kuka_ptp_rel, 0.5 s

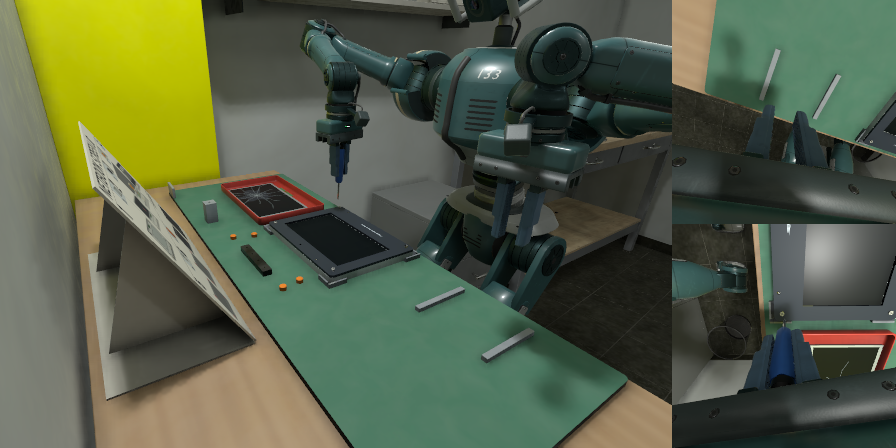R joints 118 40 -114 125 -75 74 151, 353 -135 129, 0 0 -100, 96 29 0, 18. L joints 120 77 -107 115 -79 98 -130, 374 360 182, 0 0 -100, 21 -98 0, 22. Torso joints 389. Base. Camera 793 647 392, -44 -80 -41, -88 48 2

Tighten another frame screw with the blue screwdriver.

R: PTP_REL {A1 -0.57, A2 0.21, A3 0.63, A4 0.40, A5 -0.41, A6 0.50, A7 -16.89}
R: GRIP(0.3)
L: PTP_REL {A1 -0.03, A2 0.02, A3 -0.03, A4 0.02, A5 -0.04, A6 -0.05, A7 -0.01}
